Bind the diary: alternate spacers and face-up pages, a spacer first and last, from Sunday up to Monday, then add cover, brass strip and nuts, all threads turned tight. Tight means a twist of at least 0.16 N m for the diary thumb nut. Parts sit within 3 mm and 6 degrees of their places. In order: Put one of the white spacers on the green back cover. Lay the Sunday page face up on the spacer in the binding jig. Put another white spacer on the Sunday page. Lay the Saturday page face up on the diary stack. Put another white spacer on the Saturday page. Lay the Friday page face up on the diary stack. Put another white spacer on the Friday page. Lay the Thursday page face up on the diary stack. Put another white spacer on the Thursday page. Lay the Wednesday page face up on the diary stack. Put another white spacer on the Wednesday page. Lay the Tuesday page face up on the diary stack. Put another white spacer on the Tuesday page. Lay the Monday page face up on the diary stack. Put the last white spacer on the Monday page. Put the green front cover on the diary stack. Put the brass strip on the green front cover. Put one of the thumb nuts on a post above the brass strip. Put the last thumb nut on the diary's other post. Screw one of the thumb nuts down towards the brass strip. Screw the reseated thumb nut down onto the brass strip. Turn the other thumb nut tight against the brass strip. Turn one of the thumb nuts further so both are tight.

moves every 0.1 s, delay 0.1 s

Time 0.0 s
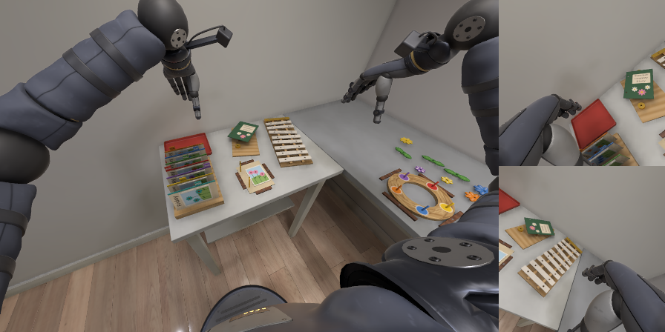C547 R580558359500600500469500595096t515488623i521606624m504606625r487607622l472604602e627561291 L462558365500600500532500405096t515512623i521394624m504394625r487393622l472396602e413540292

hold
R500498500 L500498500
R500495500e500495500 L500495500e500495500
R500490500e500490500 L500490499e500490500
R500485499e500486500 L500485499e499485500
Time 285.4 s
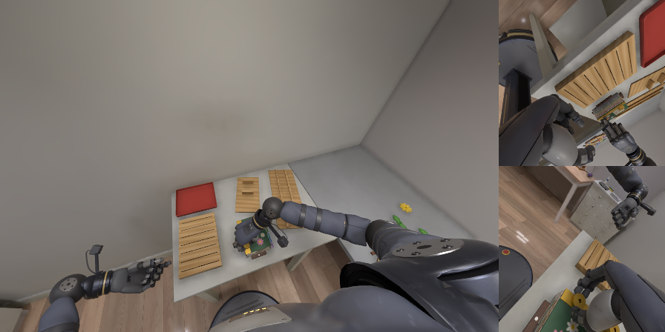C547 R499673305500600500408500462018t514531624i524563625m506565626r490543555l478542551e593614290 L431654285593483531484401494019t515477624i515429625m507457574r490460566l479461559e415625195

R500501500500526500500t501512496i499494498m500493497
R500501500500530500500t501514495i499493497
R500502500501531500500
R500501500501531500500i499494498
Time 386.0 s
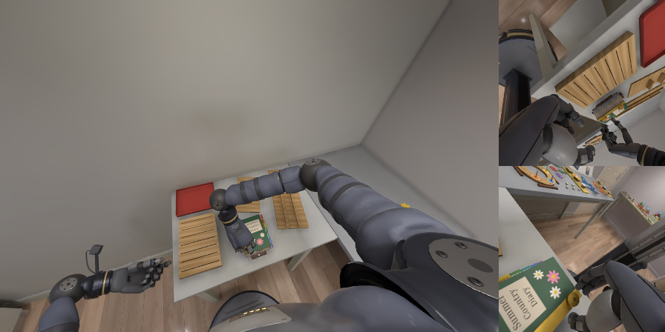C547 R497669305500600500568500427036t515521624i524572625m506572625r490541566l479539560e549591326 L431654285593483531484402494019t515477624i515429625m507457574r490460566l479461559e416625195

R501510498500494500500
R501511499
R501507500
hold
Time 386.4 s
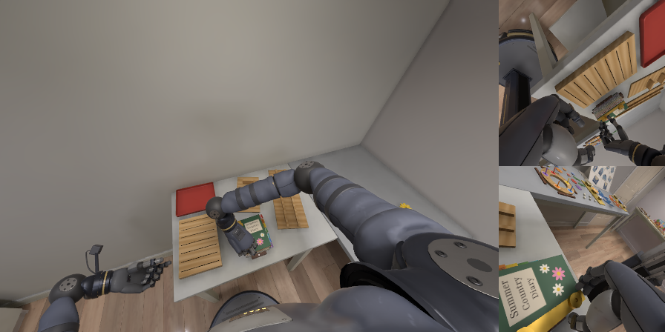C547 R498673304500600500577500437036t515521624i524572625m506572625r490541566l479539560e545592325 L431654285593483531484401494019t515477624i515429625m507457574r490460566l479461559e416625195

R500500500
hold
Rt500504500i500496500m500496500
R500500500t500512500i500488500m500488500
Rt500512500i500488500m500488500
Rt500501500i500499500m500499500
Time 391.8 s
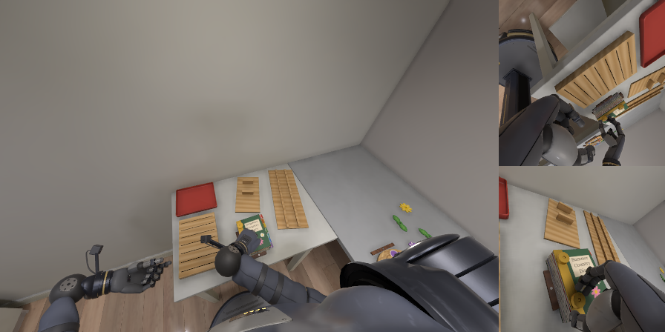C547 R497673304501600500549500587033t515523623i525571625m506571625r490542558l478540553e558634248 L431654285593483531484402494019t515477624i515429625m507457574r490460566l479461559e416625195

Rm500499501r500500503
Rr500500502l500500502
Rm500499500r500500502
Rr500500502l500500502
Rl500500502
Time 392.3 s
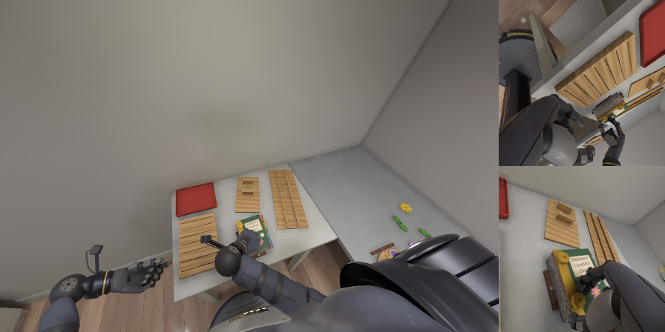C547 R497673304501600500549500587036t515522624i524572626m506572626r490541565l478539558e558634248 L431654285593483531484401494019t515477624i515429625m507457574r490460566l479461559e416625195

R500499500r500499501
R500492500r500499501
R500486500500498500500
R500488500500487500500e514500509
R500494500500476500500e530498514
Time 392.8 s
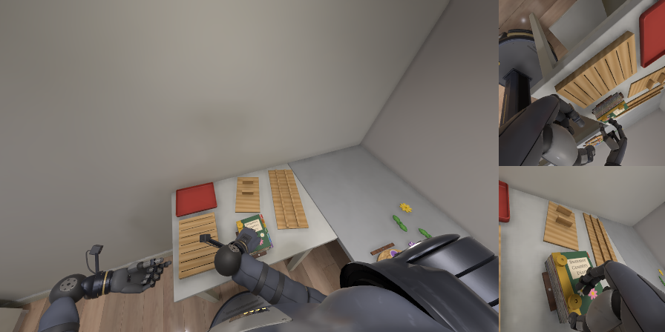C547 R497670304501600500546500589036t515522624i524572626m506572626r490540566l478539560e558634248 L431654285593483531484402494019t515477624i515429625m507457574r490460566l479461559e416625195

R501499501500466500500e540495519
R501500501500461501500
R501500500499458501500
R500500500499458500500e546482534
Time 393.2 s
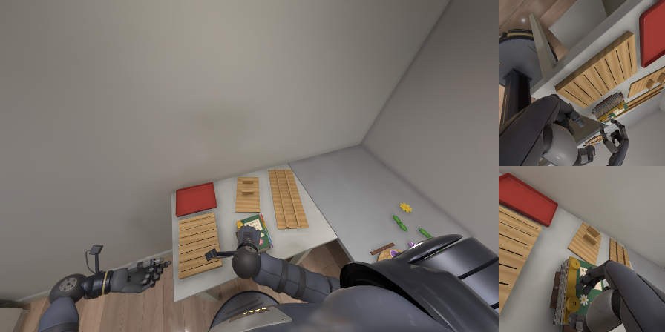C547 R497669304501600500497500600036t515522624i524572626m506572626r490540566l478539560e573632256 L431654285593483531484401494019t515477624i515429625m507457574r490460566l479461559e415625195

R500500500500458500500
R500501500500458501500
R500501501499458501500
R500500501499458500500
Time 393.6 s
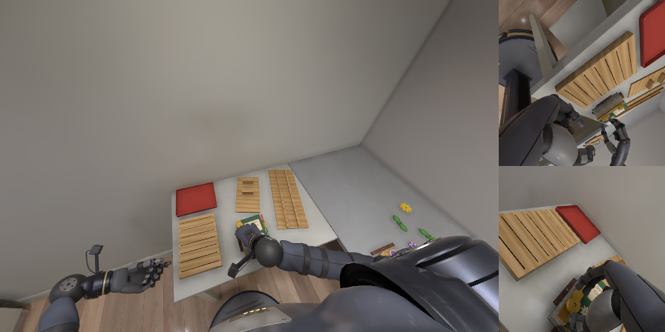C547 R498669304501600501439500579036t515522624i524572626m506572626r490540566l478539560e591624270 L431654285593483531484401494019t515477624i515429625m507457574r490460566l479461559e416625195

R500500501499458500500
R500500501499458501500e513465549
R500500501499458501500
R501500501499458500500
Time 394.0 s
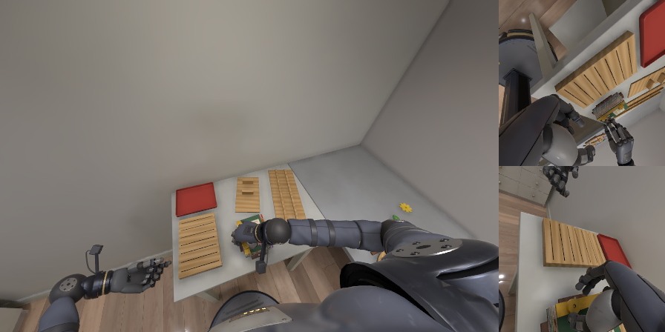C547 R498669304501600501404501529036t515522624i524572626m506572626r490540566l478539560e599610289 L431654285593483531484401494019t515477624i515429625m507457574r490460566l479461559e415625195

R500500501499458500500
R500500502499458500500
R500500502499458500500
R499499501499458500500
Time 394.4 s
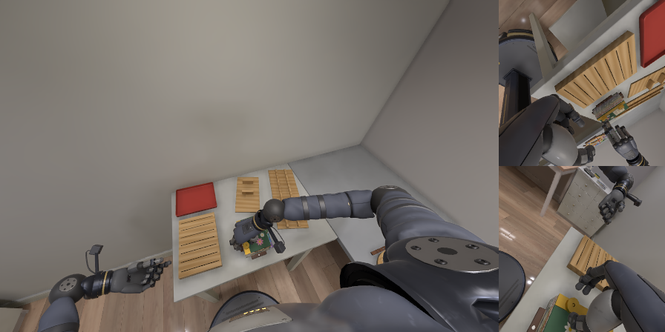C547 R498669304501600501405501468036t515522624i524572626m506572626r490540566l478539560e596598307 L431654285593483531484401494019t515477624i515429625m507457574r490460566l479461559e415625195

R499499500499458500500
R499499500499457500500
R499500500499457500500
R499500500499458500500
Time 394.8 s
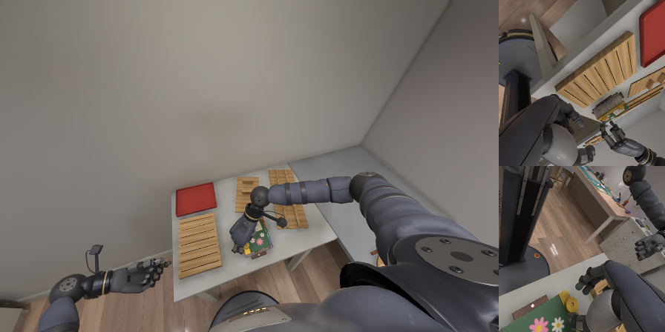C547 R498669304501600500442501418036t515522624i524572626m506572626r490540566l478539560e584595317 L431654285593483531484401494019t515477624i515429625m507457574r490460566l479461559e415625195

R500500500500458500500
R500500501500458500500
R500500501500458500500
R500500500500458500500
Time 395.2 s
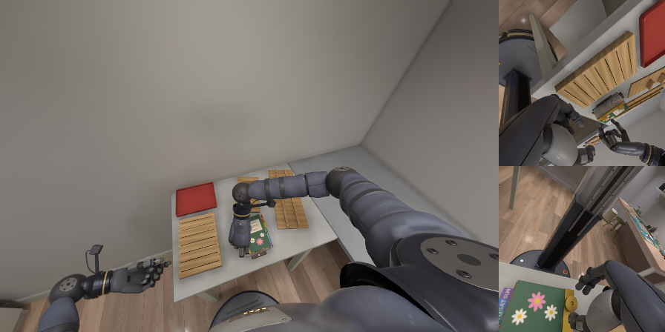C547 R498669304500600500501500400036t515522624i524572626m506572626r490540566l478539560e569595322 L431654285593483531484401494019t515477624i515429625m507457574r490460566l479461559e415625195

R500500500500460500500
R500500500500463499500e468493505
R500500500500471499500
R500500501500480500500
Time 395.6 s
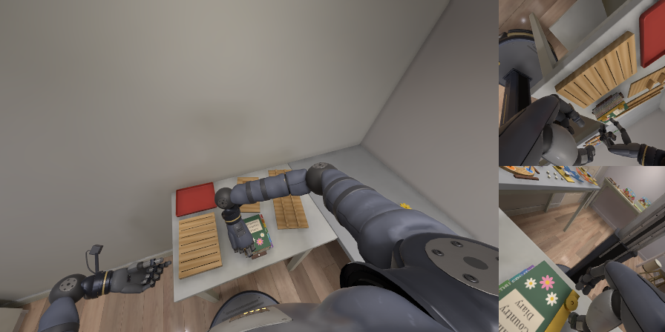C547 R498669304500600500555500416036t515522624i524572626m506572626r490540566l478539560e554594325 L431654285593483531484401494019t515477624i515429625m507457574r490460566l479461559e416625195

R500500500500490500500
hold
hold
hold
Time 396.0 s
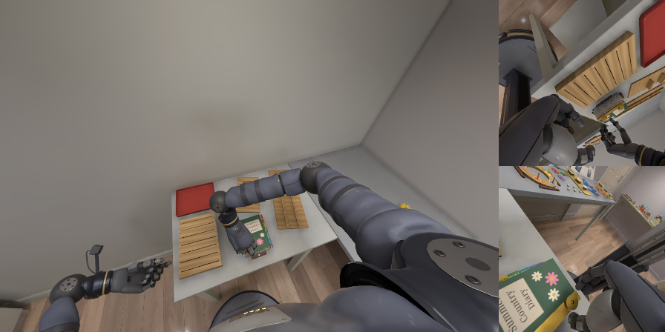C547 R498669305501600500565500424036t515522624i524572626m506572626r490540566l478539560e550593325 L431654285593483531484401494019t515477624i515429625m507457574r490460566l479461559e415625195

R500505500
R500510500
R500512499
R501511500
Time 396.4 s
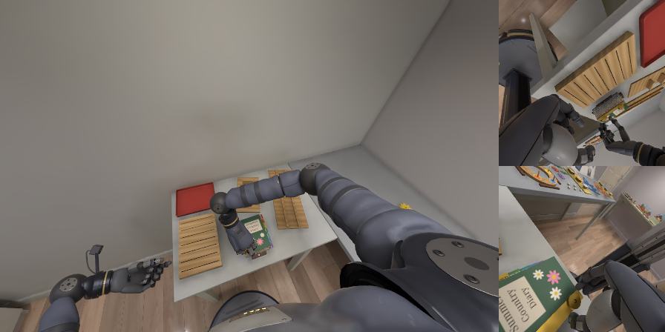C547 R498672305501600500565500424036t515522624i524572626m506572626r490540566l478539560e550594324 L431654285593483531484401494019t515477624i515429625m507457574r490460566l479461559e416625195

R501506500
R500502500t500505500i500495500m500495500
Ri500494500
Rt500505500i500493500m500494500
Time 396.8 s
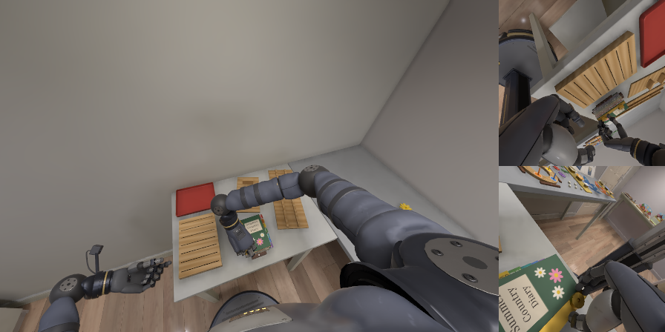C547 R498674305501600500565500424030t515524624i524569626m506570626r490540566l478539560e549595324 L431654285593483531484401494019t515477624i515429625m507457574r490460566l479461559e415625195

Rt500505500i500493500m500494500
Rt500504500i500498500m500494500
Rt500504500i500499499m500494500
Rt500503499i499494499m500498499
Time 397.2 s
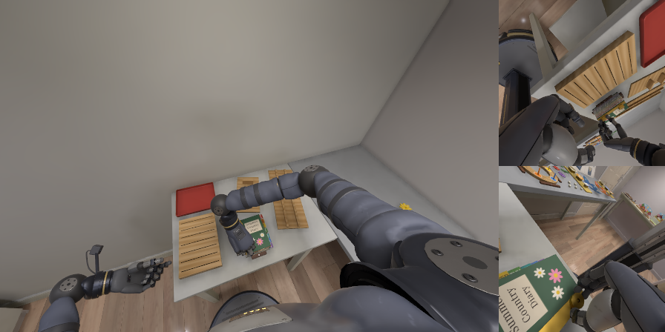C547 R498674305501600500565500424020t515529625i524565626m506563626r490540566l478539560e549595324 L431654285593483531484401494019t515477624i515429625m507457574r490460566l479461559e415625195

Rt501510497i499490498m500495497r500501498l501500498
Rt502515495i499488497m500493496r500500497
R500500501500505500500t502516495r500500497l501500497
R500500500500512500500t501514496i498490497r500500497
R500500500500522500500r500500497l501500498
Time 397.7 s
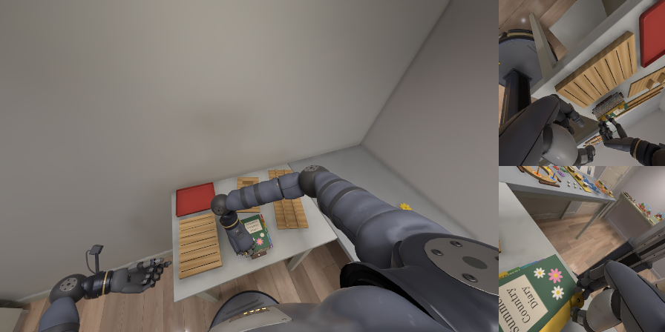C547 R498674305501600500563500422017t515530624i525563626m507562625r490540563l479539557e550595324 L431654285593483531484401494019t515477624i515429625m507457574r490460566l479461559e416625195

R500499499500529500500r500500497l500500498
R500500499500533501500e527502498
R501500499500535501500t506515496r500500497l500500498
R501499499500535500500t508517495i498490497m499493498l500501498
